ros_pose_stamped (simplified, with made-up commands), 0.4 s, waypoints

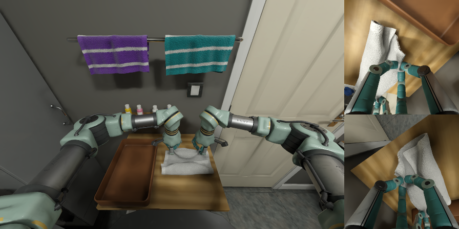R 513 -157 87, 11 0 -99, -48 87 -5, 7, tips 0 -3 146, 11 9 146, -14 9 143. L 515 1 86, 11 0 -99, 51 86 6, 6, tips 0 5 146, 11 -9 146, -12 -8 142. Base. Head 0 35. Camera 116 -1 598, 82 0 -58, 0 -100 0
right_pose: {position: {x: 0.5134, y: -0.1569, z: 0.0866}, orientation: {x: -0.252, y: 0.966, z: -0.012, w: 0.053}}
right_gripper: {position: 0.0067}
right_thumb: {thumb_x: 0.0000, thumb_y: -0.0034, thumb_z: 0.1465}
right_index: {index_x: 0.0109, index_y: 0.0091, index_z: 0.1463}
right_middle: {middle_x: -0.0135, middle_y: 0.0093, middle_z: 0.1433}
left_pose: {position: {x: 0.5150, y: 0.0011, z: 0.0859}, orientation: {x: 0.267, y: 0.962, z: 0.014, w: 0.053}}
left_gripper: {position: 0.0063}
left_thumb: {thumb_x: 0.0000, thumb_y: 0.0051, thumb_z: 0.1462}
left_index: {index_x: 0.0106, index_y: -0.0089, index_z: 0.1465}
left_middle: {middle_x: -0.0123, middle_y: -0.0078, middle_z: 0.1423}
base: {forward: 0.0000, left: 0.0000, turn_left: 0.000}
head: {pan: 0.000, tilt: 0.610}

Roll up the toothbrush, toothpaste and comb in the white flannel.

right_pose: {position: {x: 0.4884, y: -0.1569, z: 0.0916}, orientation: {x: -0.252, y: 0.966, z: -0.011, w: 0.050}}
right_gripper: {position: 0.0109}
right_thumb: {thumb_x: 0.0000, thumb_y: 0.0186, thumb_z: 0.1319}
right_index: {index_x: -0.0153, index_y: -0.0090, index_z: 0.1259}
right_middle: {middle_x: 0.0039, middle_y: -0.0024, middle_z: 0.1315}
left_pose: {position: {x: 0.4900, y: 0.0061, z: 0.0909}, orientation: {x: 0.266, y: 0.963, z: 0.011, w: 0.049}}
left_gripper: {position: 0.0091}
left_thumb: {thumb_x: 0.0000, thumb_y: -0.0161, thumb_z: 0.1321}
left_index: {index_x: -0.0167, index_y: 0.0097, index_z: 0.1257}
left_middle: {middle_x: 0.0028, middle_y: 0.0010, middle_z: 0.1325}
base: {forward: -0.0004, left: 0.0000, turn_left: 0.000}
head: {pan: -0.002, tilt: 0.610}
